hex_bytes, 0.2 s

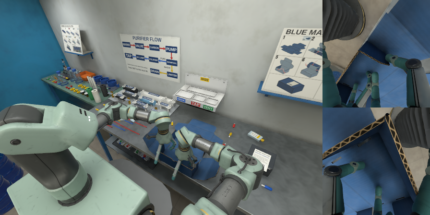R 71 771 484, 0 100 2, -99 0 10, 122, tips 0 -37 142, 98 56 126, -45 34 143. L -32 725 560, 0 100 0, -54 0 84, 103, tips 0 33 146, 98 -57 127, -27 -19 143. Base. Camera 784, -5 59 80, 100 8 0

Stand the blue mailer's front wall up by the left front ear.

8008008008008008002C680080080080180D7F68017728138048007FE8008008004728008008008008008007E9800818800800800
